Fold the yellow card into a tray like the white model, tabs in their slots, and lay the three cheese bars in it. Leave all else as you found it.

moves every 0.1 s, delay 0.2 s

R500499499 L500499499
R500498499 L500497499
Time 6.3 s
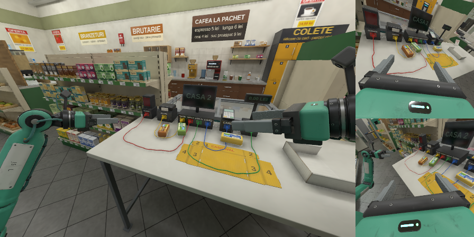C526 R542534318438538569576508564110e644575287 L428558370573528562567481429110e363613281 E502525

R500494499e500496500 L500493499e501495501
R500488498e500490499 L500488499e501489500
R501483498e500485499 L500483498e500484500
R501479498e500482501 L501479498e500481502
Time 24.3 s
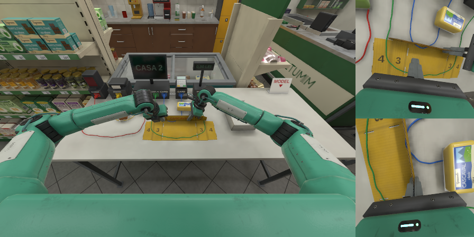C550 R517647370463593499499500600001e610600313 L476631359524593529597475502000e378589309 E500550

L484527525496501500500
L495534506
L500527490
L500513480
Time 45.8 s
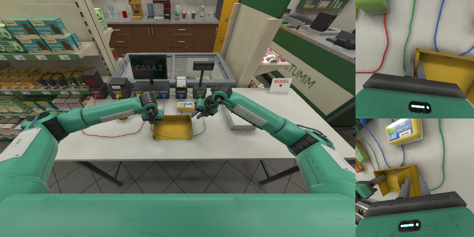C550 R523631362458589517591542501025e622602302 L465648361500598517600500502006e382589311 E500550

R487509498500500501506 L500499499
R488508498
R489507498
R492508499500500499500
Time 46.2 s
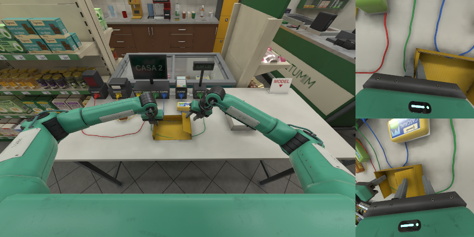C550 R518634362458589517590543501040e618605304 L465648361500598517600500502006e382589311 E500550

R496510499500500497500
R498512499501500493500
R499513499501500488496
R500513500500500485500
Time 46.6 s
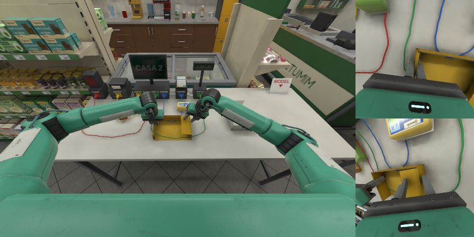C550 R515638362461590517592540501041e615606305 L465648361500598517600500502006e382589311 E500550

R501513499500500484492
R501513499500500483500
R501512499500500483494
R502508500500500485500
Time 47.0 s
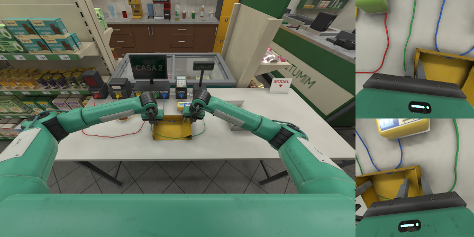C550 R515644362482597517598518502032e608604311 L465648361500598517600500502006e382589312 E500550

R502505499500500487495
R504503499501500492500
R504501499500500498494
R506500499
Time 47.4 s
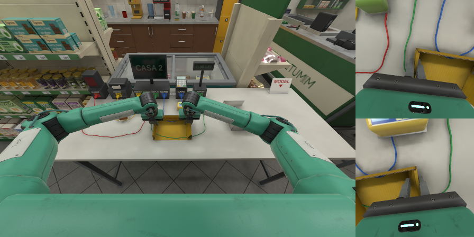C550 R516646362504598517600496502024e600602317 L465648361499598517600500502006e382589311 E500550

R506499499
hold
R503500499
R502500499500500499490
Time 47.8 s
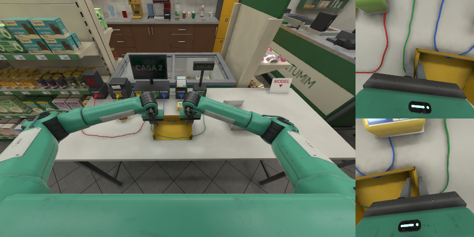C550 R518646362503598517600497502019e601601316 L466648361500599517600500502006e382589312 E500550

R502499499500500499490
R502500499500500499493
R502500499500500499493
R502500499500500498494
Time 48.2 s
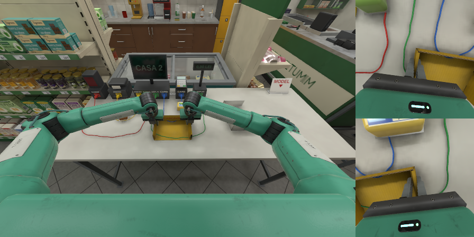C550 R518646362503598517600497502012e601601316 L466648361500599517600500502006e382589311 E500550

R501500499500500498500
hold
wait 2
R500500499500500500500
R500503499500500501500
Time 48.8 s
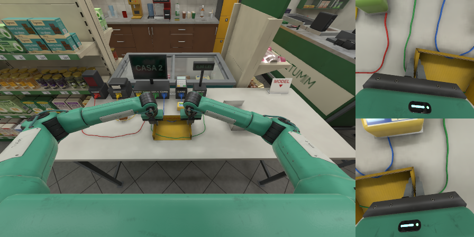C550 R518646362503598518600497502006e602601316 L465648361500599517600500502006e382589311 E500550

R500505499500500501500
R500508499500500501500
R500510499500501502500
R501510499
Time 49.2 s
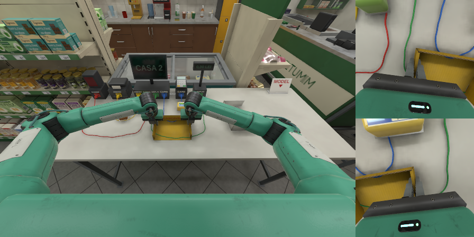C550 R518647362501598518600499502006e602602316 L465648361500599517600500502006e382589312 E500550

hold
hold
R501504499499500500519 L501500499500500500520
R501498499 L501498499
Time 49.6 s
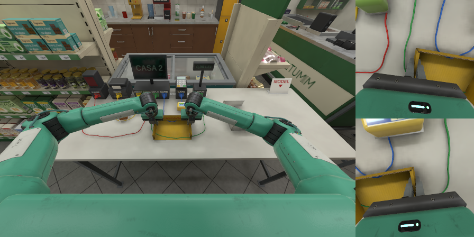C550 R518647362499598518600500502006e603602316 L465648361500599517600500502006e382589312 E500550

R500489499 L500491499
R500480498 L500482499
R500474498 L500475498
R500468499 L499468499
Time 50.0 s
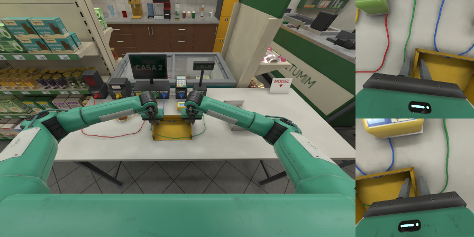C550 R518645361499599517600500502025e603601315 L465645360500599517600500503026e382588311 E500550

R500460502501498500500 L498460501501500500500e498481505
R499456506501493501500 L494456507502499500500e497477505
R497464516502481502500 L482463523505495501500
R496476525504471503540 L468475540509491502540
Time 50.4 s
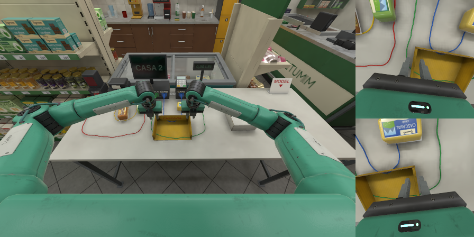C550 R518630362499598518600500505025e603596318 L465630361500598518600500503026e381582313 E500550

R496487530505466504540 L460485550511490502540
R495492531505465505540 L458491553512489502540
R495495530505465505540 L458495553513489502540
R496495529505465504500 L460500550513489502526
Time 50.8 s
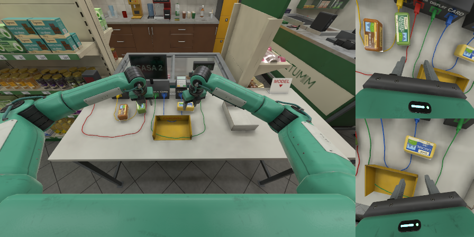C550 R516621374485597520588504546065e604588321 L451620379494595530599501516062e377575312 E500550

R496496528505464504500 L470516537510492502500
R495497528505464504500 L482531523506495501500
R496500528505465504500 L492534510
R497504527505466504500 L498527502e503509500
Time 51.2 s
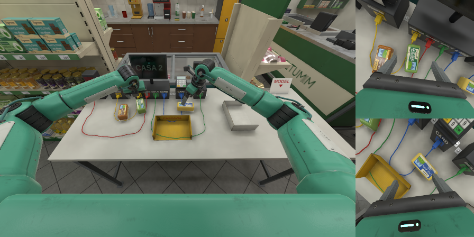C550 R514619387469594514552505585094e603586322 L435625398487589543596500529095e375576310 E500550

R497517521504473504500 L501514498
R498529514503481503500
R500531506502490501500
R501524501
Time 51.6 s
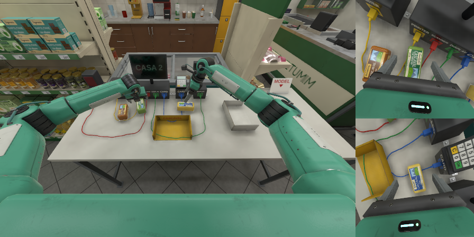C550 R512624398459591503510502600094e595585325 L434634400486589544595500530095e376580310 E500550

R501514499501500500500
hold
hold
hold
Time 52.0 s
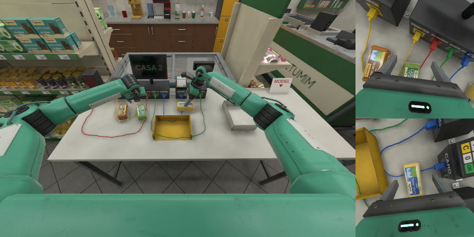C550 R512633399459591502504500600094e592589325 L434634400486589544595500530095e376580310 E500550

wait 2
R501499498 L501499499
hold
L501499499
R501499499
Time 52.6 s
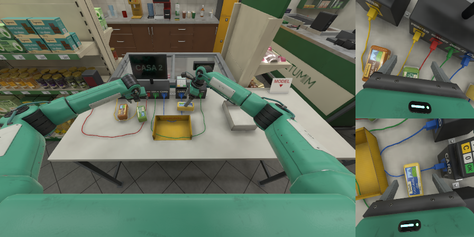C550 R512633399459591502504500600094e593589325 L434634400486589544595500530095e376580310 E500550

hold
R501501498 L501499496
R501510496 L505500481501499500500
R501520493500500500491 L510501464501498500500
R501523494 L512501456500498501500
R501520498500500500484 L511502459500498501500
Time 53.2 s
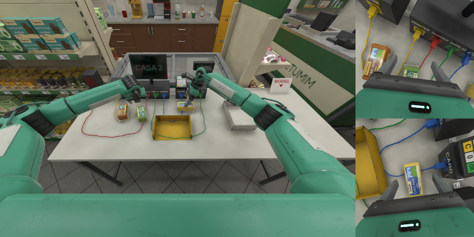C550 R513635398459591502504500600094e593590324 L435634396486588545595499531095e375580308 E500550

R501514500 L507510475
R500508499500500500490 L503518491500499500491
R500503499 L501520499
R501500499500500500485 L501519499499500500482
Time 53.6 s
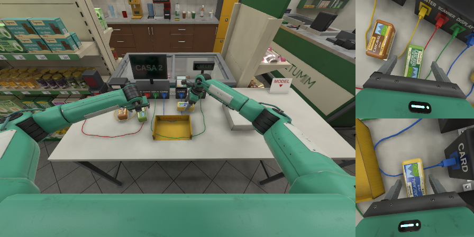C550 R513644397459591501504500600076e593594323 L440636381484588545594500533095e371583305 E500550

L500513499
R501496499 L500507499500500500490
R500484499 L501502499
R500469498501501500500 L501500499500500500485
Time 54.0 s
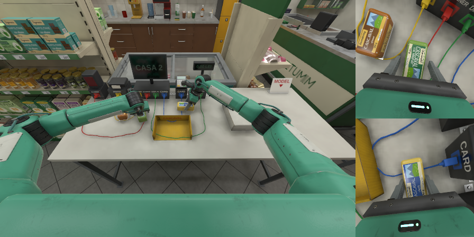C550 R513645397459591501504500600054e593595323 L440645381484588544594500534068e372587304 E500550

R503451495501504500500
R508443490500508500500 L501496499
R517454481500517500500 L501485498e500492503
R525474472500526501500e539501482 L501469498e498485504
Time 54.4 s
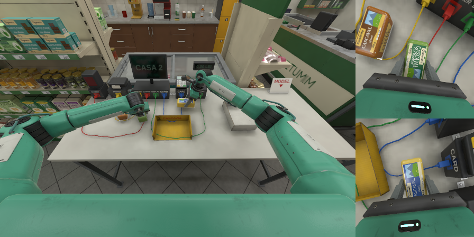C550 R513634396459591503507500600054e595590323 L440646381484588544594500534054e372587304 E500550

R528489467500530501500 L505452496501501500500e497479505
R529497467500531501500 L512443491501503500500e500479507
R529500467500531501500 L528457479500507500500e507487510
R528501467499531501500 L544479468500510500500e514498513
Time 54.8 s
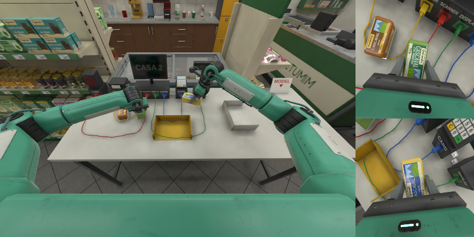C550 R524621384464591519545499589054e616588314 L441631380485588545595500532055e371579306 E500550

R529501467499531500500 L552495463500512501500e521505516
R529501467499530500500 L553503462500512501500e524509517
R529500466500530501500 L549506465500511500500e525510516
R529501466500530500500 L543505469500510500500e523510514
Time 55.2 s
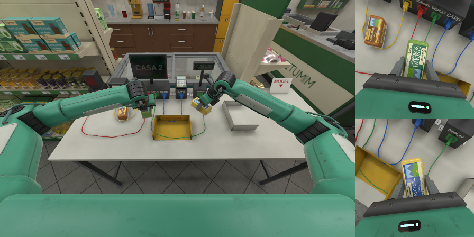C550 R536622371476591533581500559054e628590303 L460623367491588546598501517054e379580312 E500550

R526500469499528500500 L533503476500508500500e520508511
R522500473499525500500 L523502482500506499500e516504508
R517500479500519500500 L511501490
R512500485500513500500
